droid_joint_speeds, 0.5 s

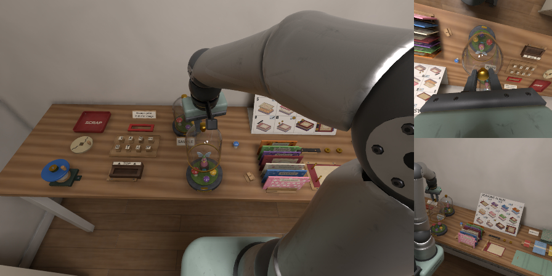R joints -35 0 -11 121 -2 49 11, 409 161 320, 17 5 -98, -26 97 0, 25. Torso joints 562. Base. Head 0 52. Camera 8 150 767, 62 0 -78, 0 -100 0

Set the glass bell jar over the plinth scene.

[0.04, 0.25, 0.01, 0.24, 0.06, -0.48, -0.05, 0.86, 0.000, 0.000, 0.000, 0.000, 0.00, 0.00]
